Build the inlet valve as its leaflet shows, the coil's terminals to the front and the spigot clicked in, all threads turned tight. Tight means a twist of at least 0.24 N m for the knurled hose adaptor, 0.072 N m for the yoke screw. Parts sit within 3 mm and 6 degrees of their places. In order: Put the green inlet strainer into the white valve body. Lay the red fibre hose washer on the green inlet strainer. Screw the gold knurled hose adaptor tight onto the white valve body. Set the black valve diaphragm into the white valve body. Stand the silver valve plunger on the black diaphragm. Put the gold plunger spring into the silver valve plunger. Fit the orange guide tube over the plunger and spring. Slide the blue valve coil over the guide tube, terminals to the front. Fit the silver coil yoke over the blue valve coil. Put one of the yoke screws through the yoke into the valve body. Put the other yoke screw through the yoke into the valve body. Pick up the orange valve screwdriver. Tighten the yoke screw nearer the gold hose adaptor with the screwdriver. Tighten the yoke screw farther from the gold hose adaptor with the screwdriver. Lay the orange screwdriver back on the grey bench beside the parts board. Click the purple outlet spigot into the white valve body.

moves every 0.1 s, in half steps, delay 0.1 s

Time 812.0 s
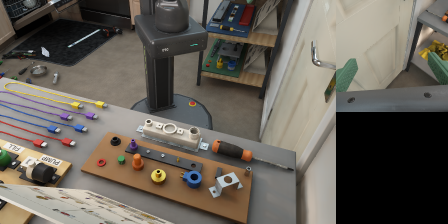C542 R578570459532557424409495458110e510461512

hold
R490498490502502501500
R476498473502506501500
R456496452504510500500
R437494432508514502500
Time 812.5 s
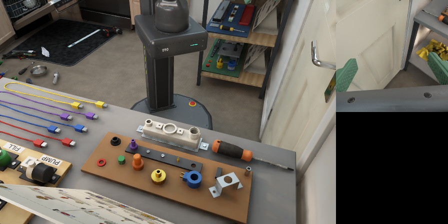C542 R573569453528559424408495462110e507461512

R427492422508518502500
R425492421508520502500
R426492419508518502500
R426492419508518502500
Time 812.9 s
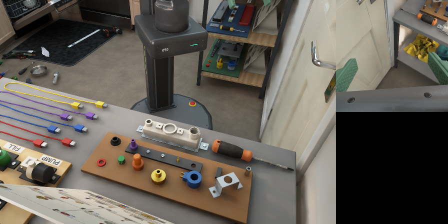C542 R557568436518564425404496474110e501461516

R425492418508518502500
R426492419508520502500
R426492419509520500500
R426492419509518500500
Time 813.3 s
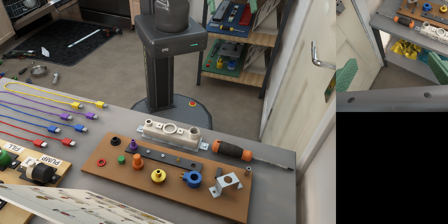C542 R541566419507569428401497487110e503461514

R426492419509518500500
R426492419508520502500
R428492420508520502500
R428492420509520500500
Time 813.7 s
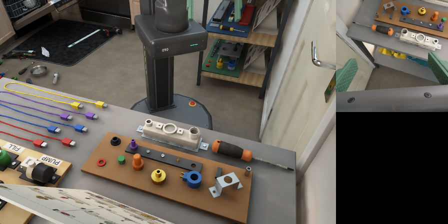C542 R525564402498574432400497500110e506461506

R428492420507520499500
R427492422507518499500
R427490422510518499500
R430490421510518499500
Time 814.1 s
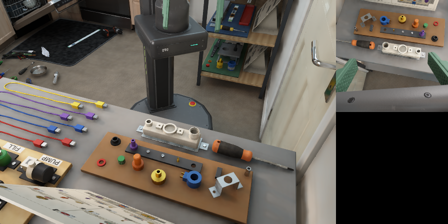C542 R509563385490578438401498514110e508463494

R432492422509518500500
R431492424507518499500
R443494438505516499500
R460496457505512499500
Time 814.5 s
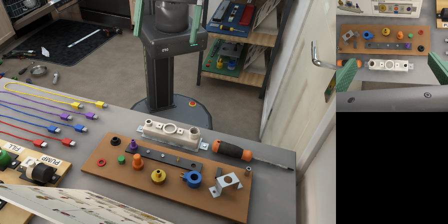C542 R494561369484582444403499526110e508466480

R481496477
R493496492
hold
hold
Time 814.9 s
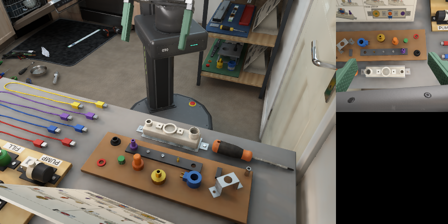C542 R491561365483582446404499528110e507467477

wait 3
R501498505
R501498505500502500500
hold
hold
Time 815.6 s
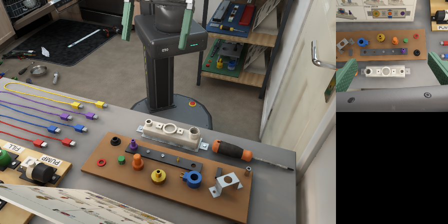C542 R491561366482582446404498529110e508467477

R494516494501508498460
R485536487503518499460
R476558477503526499460
R470570472504532498460
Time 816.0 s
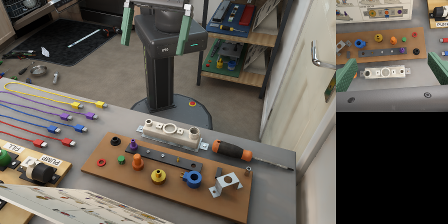C542 R489566364478583449407498537094e508470469

R468576468505536496460
R468576471505538496460
R470576472504536498500
R470574472504536498500
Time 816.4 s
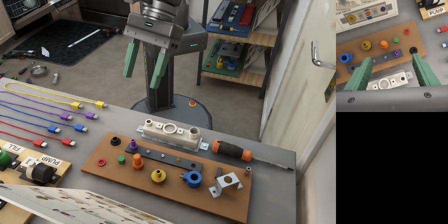C542 R482583357468586460421499561041e508480452

R470574472502536497500
R470574472502536497500
R470576472503536495500
R470576472503538495500
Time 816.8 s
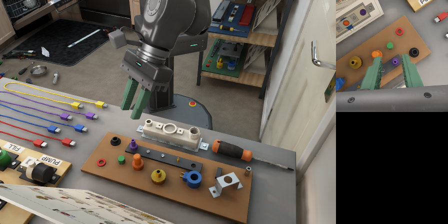C542 R476600350461588472440499580030e507494436

R472576473502538497500
R474572474500534496500
R481556480500524496500
R490538490501514498500
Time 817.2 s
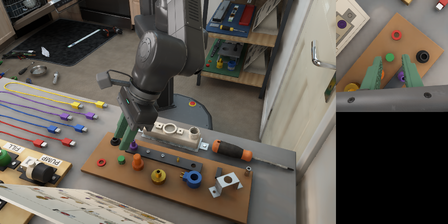C542 R469617344459590484463500593030e505508424

R497518498500506500500
hold
R501498503
R502498501
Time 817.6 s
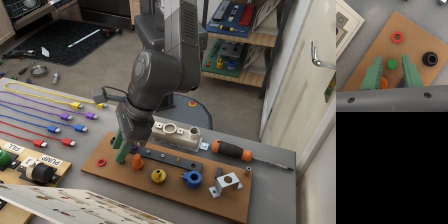C542 R468620343459590486467500595030e505511422

R502500501
R502508501
R502518501
R502520501498502499500
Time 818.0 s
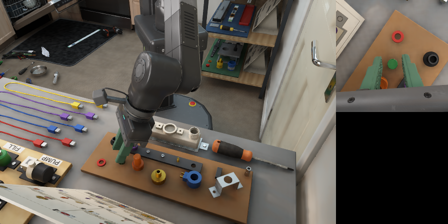C542 R468623343459590486467500595030e505512421

R502516501
R501508503
hold
hold
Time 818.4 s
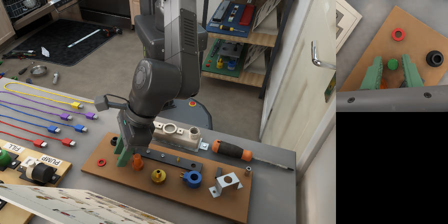C542 R469625343459590486468500595030e505514420

R502498501499500502482
hold
R501498503
hold
hold
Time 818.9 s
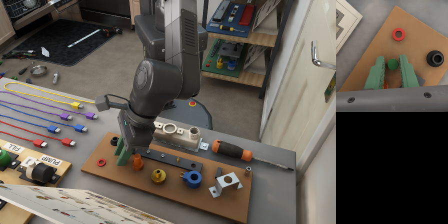C542 R469625342458590486468500595017e505514420

hold
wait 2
R501476503
R505454503500498500500
R526442510500488500500
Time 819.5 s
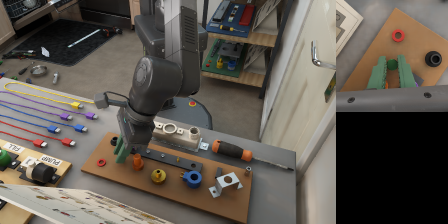C542 R469621343458590485468501595017e505511422

R551448520500478500500
R572464527500472500500
R585482532500466500500
R590492535500462500500
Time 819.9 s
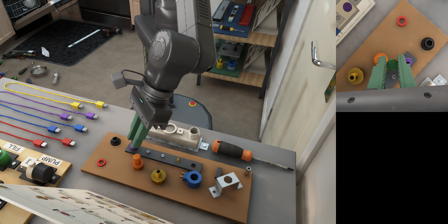C542 R483613347462590477449500586017e512501430

R590494535500462500500
R590494535500464500500
R590494535501464498500
R586494535501464498500
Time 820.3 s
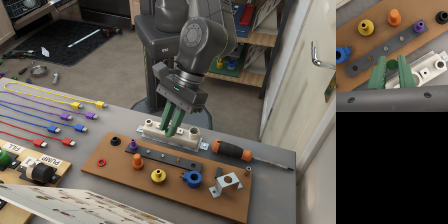C542 R503612355470590468427500568017e520494437

R579496531500466500500
R554506522500478500500
R528518511499490497500
R509516505499496497500
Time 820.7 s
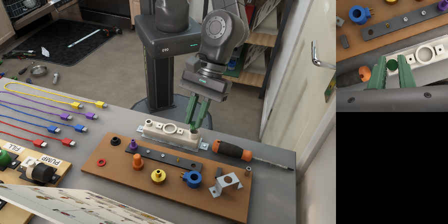C542 R515614359476590463416500555017e525492440

R501504503500498500500
hold
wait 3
R497498501
hold
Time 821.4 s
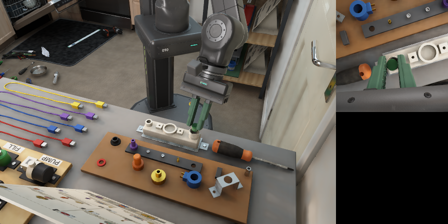C542 R515614359476590463416500554017e525492440

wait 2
R499500502
R499502502
R499508502
R501512503
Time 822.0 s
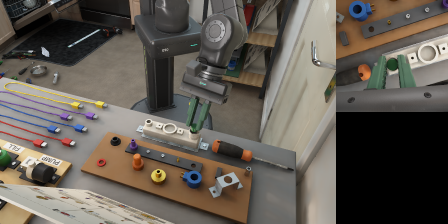C542 R515615359476590463416500554017e525493440

R501514503
R501512503
R499506502
hold
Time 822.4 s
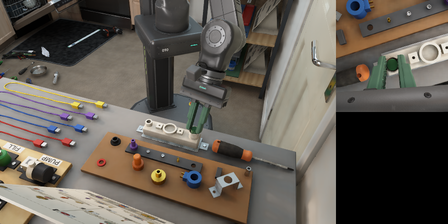C542 R515618359476590463416500554017e525494438

hold
R499498502500500500510
R499498502500500500509
hold
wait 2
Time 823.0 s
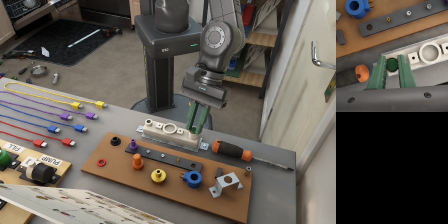C542 R515618359476590463416500554026e525494438

hold
R501500503
hold
hold
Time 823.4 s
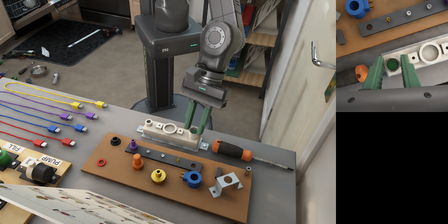C542 R515618359476590463416500554026e525494438

R486488497500500500505
R466478490500502500500
R435482481
R409492474500504500500
R396498468500506500500
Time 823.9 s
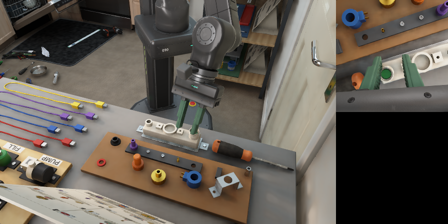C542 R505615356476590463417500555031e518494437

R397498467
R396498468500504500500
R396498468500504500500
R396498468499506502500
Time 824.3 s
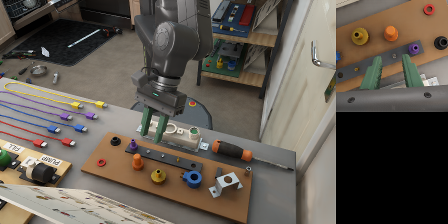C542 R482615349475590464419501558031e506497432

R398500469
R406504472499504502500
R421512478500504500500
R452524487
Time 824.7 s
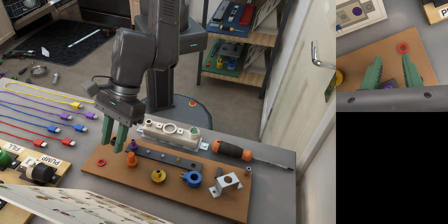C542 R461616342474590465420500561031e495503428

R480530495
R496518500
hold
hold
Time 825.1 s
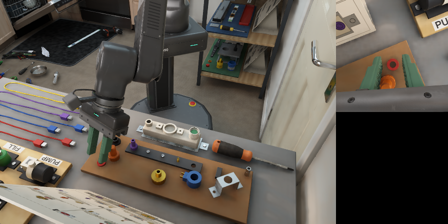C542 R456621341474590465421500561031e494507425

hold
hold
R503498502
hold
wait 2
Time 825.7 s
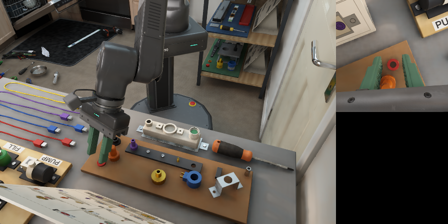C542 R456621341473590465421500561031e494507426

R502512504
R502526504
R501528503
R501520503
R501510503
